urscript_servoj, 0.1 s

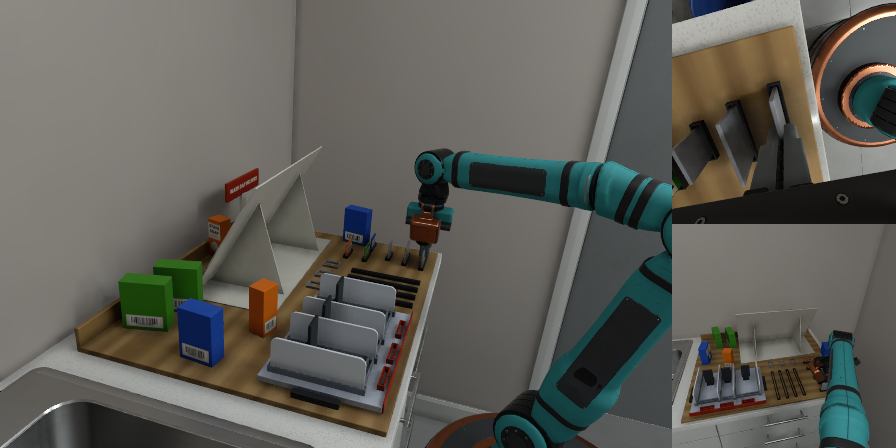R joints 46 -23 120 0 83 -119, 313 -260 49, 0 0 -100, -96 29 0, 3. Base. Camera 560 901 554, -1 -93 -36, -100 -1 6
servoj([0.8003, -0.3999, 2.0944, -0.0008, 1.4429, -2.0796])
rq_move(249)
set_base([0.000, 0.000, 0.0000])

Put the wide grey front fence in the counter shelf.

servoj([0.7902, -0.4044, 2.0661, -0.0008, 1.4755, -2.0695])
rq_move(255)
set_base([0.000, 0.000, 0.0002])
